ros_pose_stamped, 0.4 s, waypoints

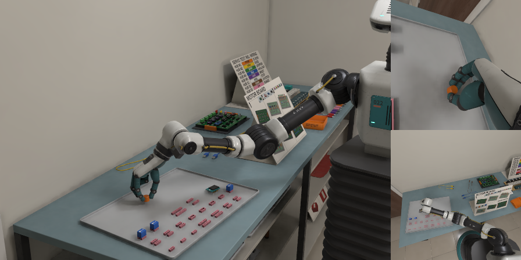R 620 -553 36, 0 0 -100, 83 -55 0, 13, tips 15 33 124, 24 61 125, 6 61 125, -10 40 60, -21 40 54. Base. Camera 1593 454 722, -73 -60 -31, -64 77 0
pose: {position: {x: 0.6201, y: -0.5527, z: 0.0363}, orientation: {x: 0.882, y: 0.472, z: 0.001, w: 0.000}}
gripper: {position: 0.0130}
thumb: {thumb_x: 0.0154, thumb_y: 0.0328, thumb_z: 0.1243}
index: {index_x: 0.0241, index_y: 0.0608, index_z: 0.1254}
middle: {middle_x: 0.0062, middle_y: 0.0607, middle_z: 0.1255}
ring: {ring_x: -0.0095, ring_y: 0.0399, ring_z: 0.0596}
little: {little_x: -0.0212, little_y: 0.0400, little_z: 0.0535}
base: {forward: 0.0000, left: 0.0000, turn_left: 0.000}

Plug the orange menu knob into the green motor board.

pose: {position: {x: 0.6111, y: -0.5611, z: 0.1092}, orientation: {x: 0.881, y: 0.474, z: -0.001, w: -0.016}}
gripper: {position: 0.0000}
thumb: {thumb_x: 0.0154, thumb_y: 0.0418, thumb_z: 0.1223}
index: {index_x: 0.0234, index_y: 0.0574, index_z: 0.1245}
middle: {middle_x: 0.0060, middle_y: 0.0559, middle_z: 0.1235}
ring: {ring_x: -0.0095, ring_y: 0.0410, ring_z: 0.0571}
little: {little_x: -0.0212, little_y: 0.0410, little_z: 0.0518}
